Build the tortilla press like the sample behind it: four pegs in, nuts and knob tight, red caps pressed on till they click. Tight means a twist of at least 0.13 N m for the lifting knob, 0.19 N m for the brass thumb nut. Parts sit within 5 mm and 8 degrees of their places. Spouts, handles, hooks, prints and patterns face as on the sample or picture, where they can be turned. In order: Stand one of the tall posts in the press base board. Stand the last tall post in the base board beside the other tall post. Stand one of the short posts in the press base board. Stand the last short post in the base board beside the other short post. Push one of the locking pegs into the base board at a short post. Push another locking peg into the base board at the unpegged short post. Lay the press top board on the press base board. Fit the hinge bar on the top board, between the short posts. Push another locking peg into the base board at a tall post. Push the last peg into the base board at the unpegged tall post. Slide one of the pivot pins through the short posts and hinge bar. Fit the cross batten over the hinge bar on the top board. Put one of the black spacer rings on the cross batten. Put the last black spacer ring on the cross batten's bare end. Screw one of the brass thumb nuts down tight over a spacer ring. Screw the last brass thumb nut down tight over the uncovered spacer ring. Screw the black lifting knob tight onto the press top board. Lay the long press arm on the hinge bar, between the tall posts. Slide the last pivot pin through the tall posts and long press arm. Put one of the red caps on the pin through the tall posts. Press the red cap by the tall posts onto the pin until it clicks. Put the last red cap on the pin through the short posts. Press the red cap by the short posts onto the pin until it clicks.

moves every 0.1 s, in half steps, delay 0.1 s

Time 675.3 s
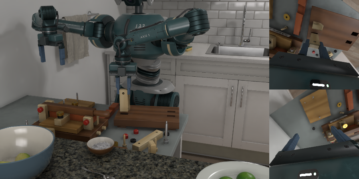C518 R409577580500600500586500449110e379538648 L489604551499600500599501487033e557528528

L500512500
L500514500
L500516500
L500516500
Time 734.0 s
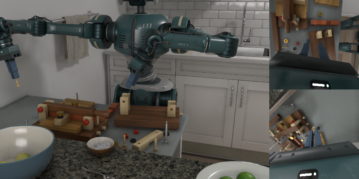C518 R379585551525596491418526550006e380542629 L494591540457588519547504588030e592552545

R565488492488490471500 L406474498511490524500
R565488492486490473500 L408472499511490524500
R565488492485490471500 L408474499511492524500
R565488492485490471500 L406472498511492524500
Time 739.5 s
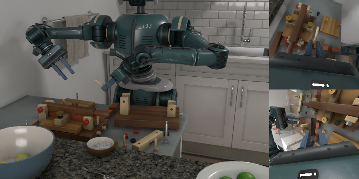C518 R435585550562576480422560482028e378551633 L473594540431569521528500596014e582563542

R552540505477458526500 L631526501497494477500e592476539
R552540505477458526500 L631526501497494477500
R554538503479456525500 L631526501494494477500
R554538503480456523500e518498455 L631526501494496477500
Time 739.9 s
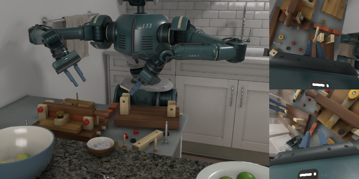C518 R448594551551585485424536446028e382552624 L504601540444581514523499597014e607558554

R552538505483456524500e521494455 L632526500494496477500
R551538503485454522500 L632524500494494477500
R551540503485454522500 L632524500494494477500
R551542503486452521500 L631524498494494477500
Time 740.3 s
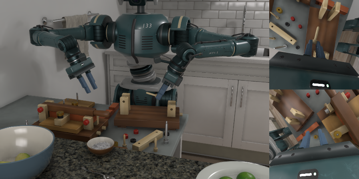C518 R459602551540591490442517420028e387552614 L532606540457590508519500598014e623555568

R549542504488452520500 L630526500495494478500
R547544504491452520500 L625530500495494478500
R548550503492454519500 L608550501495496481500
R548556503492460516500 L582572501496496485500
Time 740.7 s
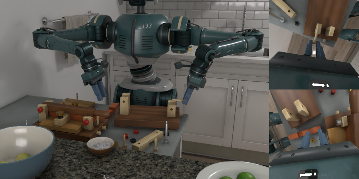C518 R469612552529596495472504404028e395554602 L557613540470595503515502599014e632553584

R541558503496472511500 L547584501
R531552504497484505500 L517580499
R518540501 L502560499499500498500
R507526499 L498538501
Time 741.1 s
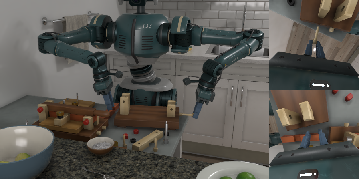C518 R476622553524597497487500401028e401557597 L563628540474596502514501599014e633554586

R502512499 L498518501
R500506500 L500508500
Re502496499
hold
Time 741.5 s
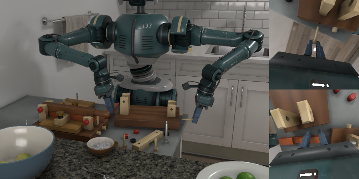C518 R476625552525597496486500401028e401559596 L563632540474597502514502599014e632555584

hold
hold
R501510502 L498498501
R501518502 L497498502500498500500
R501524502501500502500 L495498504
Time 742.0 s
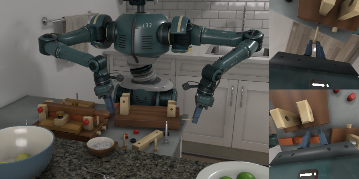C518 R477626553525597496486500401028e402560596 L563631540474597502514502599014e632554584

R503522500 L494500502500498500500
R507520499 L494500502
R509518498 L493500501
R509510498 L493500501
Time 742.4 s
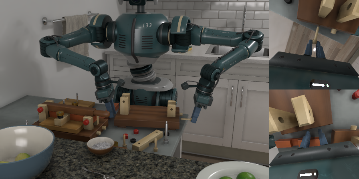C518 R477630553524597497486500401028e403561596 L562631541474597501513502599014e632554584

R507502499 L490500500
R504500499 L488500501
R502500499 L488500501
R502500499 L488500501
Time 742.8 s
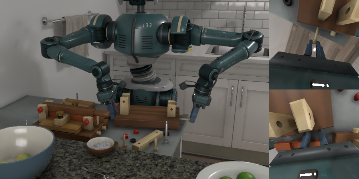C518 R479631552524597497486500401028e404562595 L560631541474597501513502599014e632555583

L488498501
hold
hold
hold
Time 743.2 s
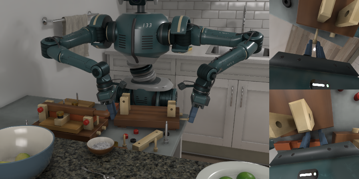C518 R479632552523597497486500401028e404562595 L559631541475597501513502599014e631555582

R506498501499500498500 L488500501501500504500
R510498500499500496500 L486500501499500506500
R512498499 L483498501
R514498499499500496500 L481498502499502506500
L483498501
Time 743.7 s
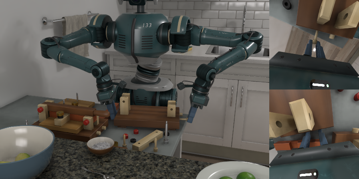C518 R479632552524597497486500401028e404562595 L558632541474597501513502599014e631555582

L486498501
R513498500 L488498501
hold
hold
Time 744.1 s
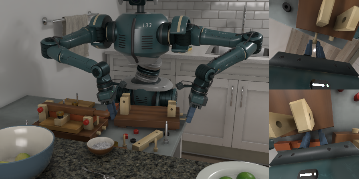C518 R479632552524597497486500401028e404562595 L557632541473596501513502599014e631556581

R510498500 L486498501500500503500
L480498503
L477498503501500502500
L477498503
L478498502
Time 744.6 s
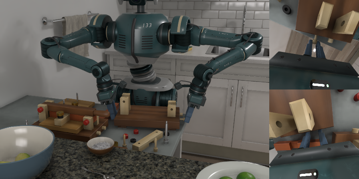C518 R479632552524597497486500401028e404562595 L555632542474596501513502599014e630556579

L480498503
L480498503
L480498503
L481498502
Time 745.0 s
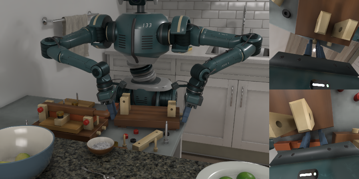C518 R479632552524597497486500401028e404562595 L552631542474597502513502599014e629557577

L484498502
R513498500 L484498502499502506500
R516498500 L481498502
hold
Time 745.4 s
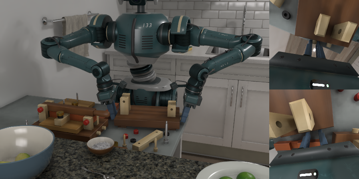C518 R479632552524597497486500401028e404562595 L551631542474597502513502599014e628558577

hold
R512498499 L486498501501500504500
R507498499500500497500 L491498502500500503500
R504500502 L496498501
R501500502500500500500 L499498498500500500500
hold
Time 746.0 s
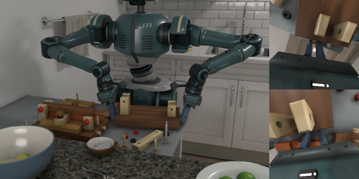C518 R479632552523597497486500401028e404562594 L551631542474597501513502599014e628558577

hold
L500500500
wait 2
L500500500500500500516
hold
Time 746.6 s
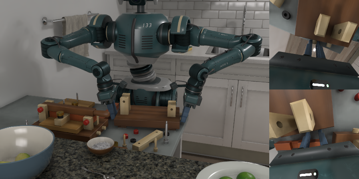C518 R479632553523597497486500401028e404562594 L551631542475597502513502599014e628558577

hold
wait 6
L502500499
hold
hold
